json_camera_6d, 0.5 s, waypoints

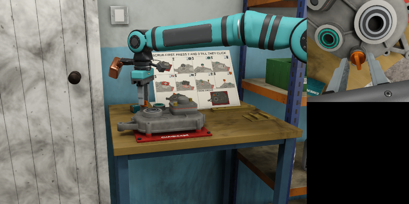R -37 -5 1025, 2 97 25, -37 24 -90, 34. Camera 360, -2 -97 -25
{"arm": {"position": [-0.037, -0.005, 1.025], "rotation": [0.930, 0.078, -0.360, -0.368, 0.241, -0.898], "gripper": 0.034}}

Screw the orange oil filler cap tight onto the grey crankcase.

{"arm": {"position": [-0.037, -0.005, 1.026], "rotation": [0.573, -0.215, 0.791, 0.820, 0.135, -0.557], "gripper": 0.034}}
